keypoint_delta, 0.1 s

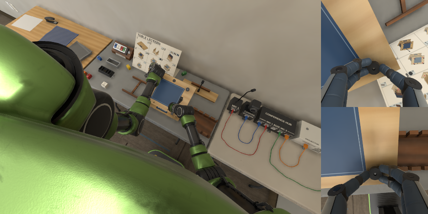R 113 902 378, 18 94 28, 87 -2 -49, 16, tips 0 -17 144, 12 17 146, -12 15 145. L -14 844 638, 17 94 29, -45 -18 87, 16, tips 0 18 144, 12 -14 145, -12 -17 146. Base. Camera 1792, 0 91 41, 100 0 0

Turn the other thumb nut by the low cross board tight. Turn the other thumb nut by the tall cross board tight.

R501499498515496502481503506t500526487i500477490m500482492 L500500499515499491487498514t500480491i500514494m500519492 B500500500
